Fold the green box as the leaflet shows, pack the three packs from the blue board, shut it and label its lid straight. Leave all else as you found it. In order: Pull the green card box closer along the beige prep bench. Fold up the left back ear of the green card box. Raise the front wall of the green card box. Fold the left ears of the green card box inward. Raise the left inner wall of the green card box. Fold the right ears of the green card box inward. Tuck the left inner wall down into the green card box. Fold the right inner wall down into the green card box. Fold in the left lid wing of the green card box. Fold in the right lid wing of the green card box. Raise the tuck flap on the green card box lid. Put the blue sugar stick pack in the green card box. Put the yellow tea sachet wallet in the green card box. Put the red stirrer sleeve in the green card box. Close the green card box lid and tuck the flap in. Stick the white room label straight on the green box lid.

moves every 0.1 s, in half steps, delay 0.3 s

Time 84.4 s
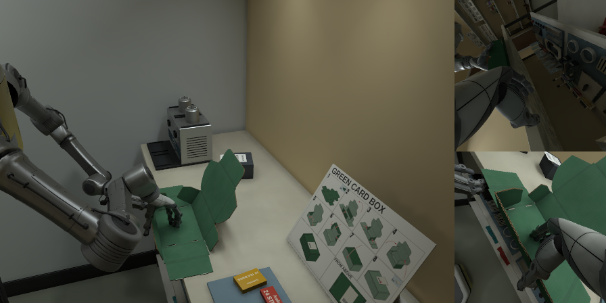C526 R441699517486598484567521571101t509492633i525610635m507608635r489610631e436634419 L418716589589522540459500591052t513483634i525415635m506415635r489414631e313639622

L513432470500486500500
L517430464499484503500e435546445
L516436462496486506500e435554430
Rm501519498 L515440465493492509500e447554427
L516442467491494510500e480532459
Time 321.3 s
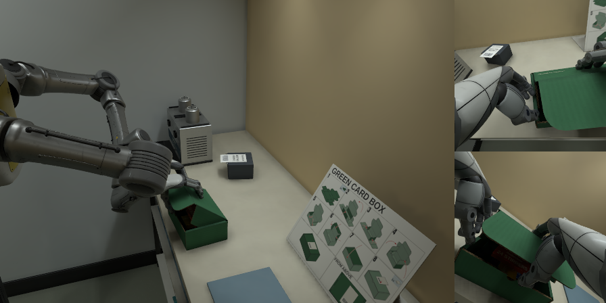C526 R463676523537591517584459537090t510498633i525604635m507604635r488603632e455597435 L453684552517591461420490441033t514474634i525425635m507425635r488424632e375604623

R503504497t500502501i500499501m500500501r500503500 Li498497501
R498500490499500498500t500498501i500503501m500504501r501507500
R496498486t499493500i500507500m500508501r500510500
R499500487497500508500t499492499i500507499m500509500
R503500492494500516500t499494498
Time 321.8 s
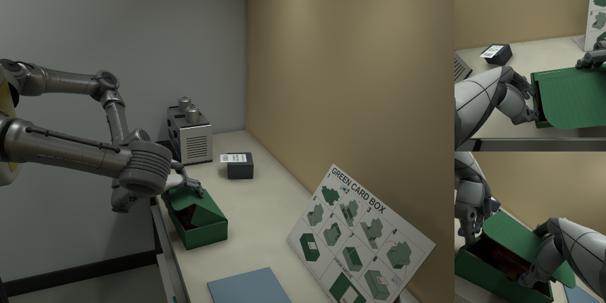C526 R463675522537591517584459537091t510498634i525605635m507605635r488605632e455598434 L453684552517590461420490441033t514474634i525426635m507425635r488424632e375604624

R506498493492500521500t500496498m500501499e506468493
R508500494492500521500e507464495 Li500496501
R510502493493500518500t500499500i499500500m499498500r500499500 Lt501497499
R513504494494500516500t500509503i499495502m499496501r500496500
R520510496494502516500t501511503r500498500
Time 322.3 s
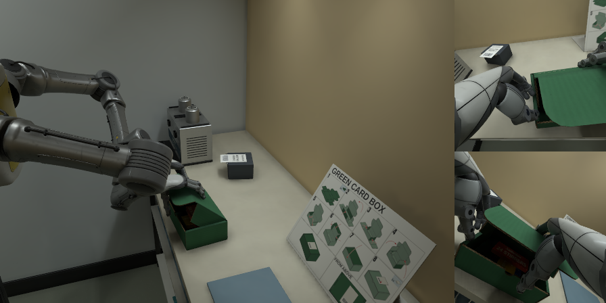C526 R463675520528595513587469538104t509488632i525615634m507615635r488614632e456592432 L453684552517590461420490441033t514474634i524426635m507425635r488424632e375604624

R523518499494502516500t501510502m500493501 Lt500501500
R527526502492502517500t500505501i500492502m499492502 Lt500502501
R528530503492502517500t499505501i500493502m499492502r500498501
R519528503494502516500t500505502r500497501
Rt500506502
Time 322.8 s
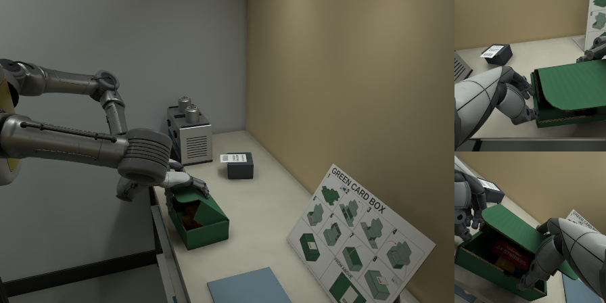C526 R466675520520598509589478540104t509491632i525618633m507618633r489617630e456588432 L452684552518590461420490441031t515472633i525424635m507425635r488424632e375605623

Rt500506502 Li499496502
Rt500507502
R499512494t500504501i500494502m500494502r500497501
R497490488494498511500t500501500i500499500m500499500r500499500e503470492
R494472487495496513500t500500499i499500500m500500499r500501500e504454489 Li499495501
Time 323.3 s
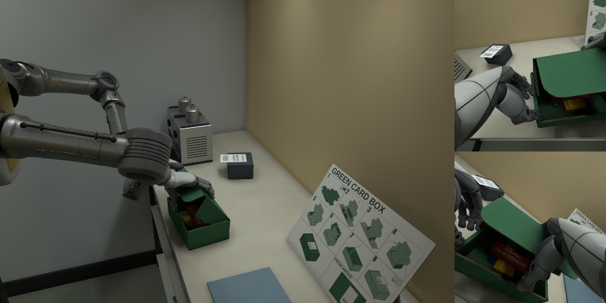C526 R469676522519598509589479540104t509489632i525620632m507620633r489619629e456588432 L453684552518590461420490441032t515474634i525425636m507425635r488424632e375605623

R493468488494498516500i500501500
R487474490493500518500t500499500m500501500 Li499493501
R483480492492500517500m500500501 Li499492501
R483488492495500513500
R482496493 Li499493501
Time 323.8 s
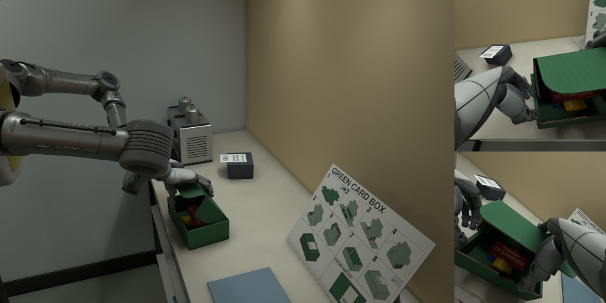C526 R467671519512599506590487542104t509489631i525621631m507621632r489620629e457580430 L453684552518590461420490441031t515473634i525427636m507425635r488424632e375605624

R482504493m500499500 Li499492501
R482506495498500505500i500499500 Lt500501500
R483506496495500509500m500498500
R488506498495500509500
R494506501495500509500e501488513
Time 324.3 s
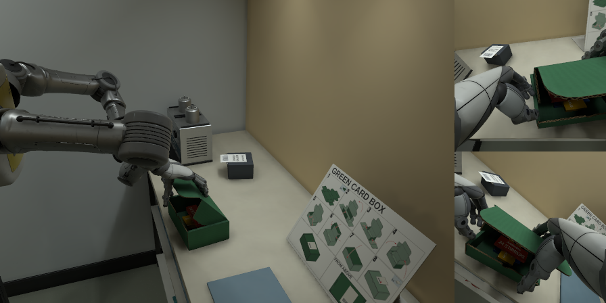C526 R462669517504600502591495542104t509488632i526621631m507622633r489621629e457578430 L453684552517590461420490441031t515473634i525426635m507425635r488424632e375605624

R501504502496500511500m500498500 Li499492502
R503502503495500509500
R503502501498500505500
hold
hold
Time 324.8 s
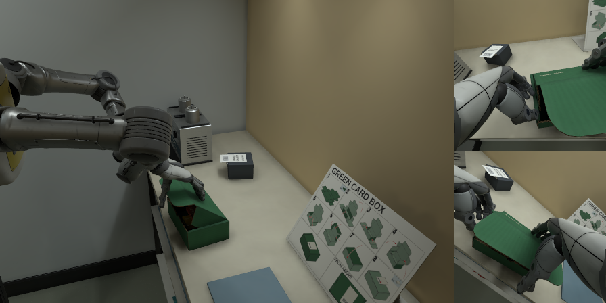C526 R460671517496600498591505542104t509488632i526620631m506620632r489621629e457575432 L453684552517590461420490441032t515473634i525425635m507425635r488424632e375604623

Rm500500501 L496504500
L497494499i500491502
L502492495501498502500
L505494491501498497500i501497501
L503500492501498497500i500505499
